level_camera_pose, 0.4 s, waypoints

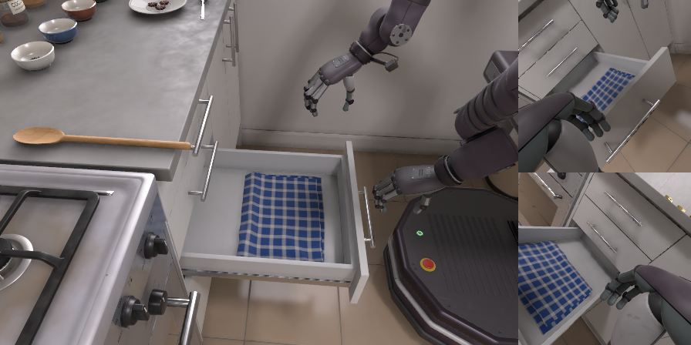R 195 627 831, -7 100 -2, -96 -7 -27, 78, tips 15 -4 140, 21 88 141, 4 89 141, -13 89 136, -28 91 121. L 341 709 561, 0 100 0, 94 0 -34, 60, tips 15 -4 140, 21 -80 141, 4 -80 141, -12 -80 136, -27 -83 121. Camera 1334, 0 73 69, 100 0 0
R549657458493600498404493473078t500500500i500500500m500500500r500500500l500500500 L585677390500600500594500466060t500500500i500500500m500500500r500500500l500500500

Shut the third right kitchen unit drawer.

R549657458493600498404493473079 L585693390500600500594500466060t500501500m499501499
